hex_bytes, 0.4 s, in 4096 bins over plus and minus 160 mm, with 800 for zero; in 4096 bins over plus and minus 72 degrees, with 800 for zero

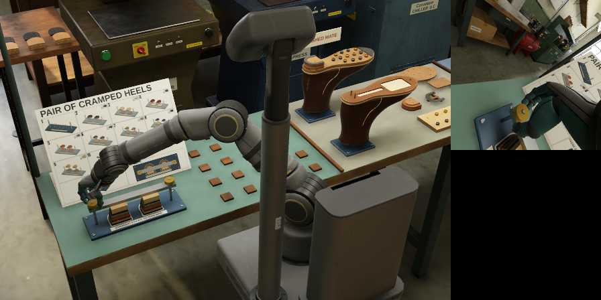R -385 1039 1193, 0 100 0, -80 0 60, 35, tips 10 16 104, 17 64 105, 3 62 104. Base. Camera 1133, -1 59 81, 100 2 0

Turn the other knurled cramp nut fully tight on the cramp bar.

80F8028078047F938D82C8078158008007F38088007E77FE800800800
